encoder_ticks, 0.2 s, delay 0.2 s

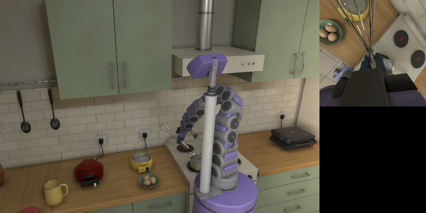R joints -15 3 18 35 -89 10 25, 472 94 278, 43 9 -90, 75 -59 30, 19. Torso joints 212. Base. Camera -1001 654 1129, 90 -25 -35, -27 -96 -1
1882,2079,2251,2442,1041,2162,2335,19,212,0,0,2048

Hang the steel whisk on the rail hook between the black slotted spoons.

1883,2078,2251,2442,1041,2161,2334,0,213,4,132,2048
